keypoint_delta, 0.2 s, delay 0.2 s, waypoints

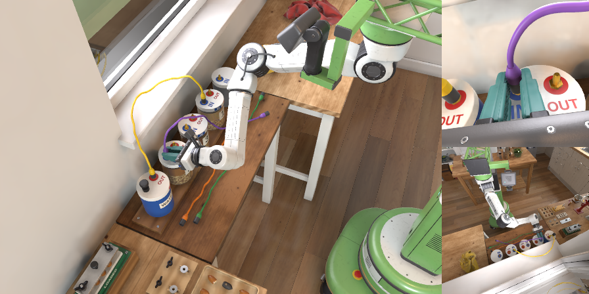R -231 1065 822, -85 36 39, 42 0 91, 18. Base. Camera 2041, -4 78 62, 100 5 0

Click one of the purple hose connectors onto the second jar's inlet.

R499498501497503490505503506 B500500500
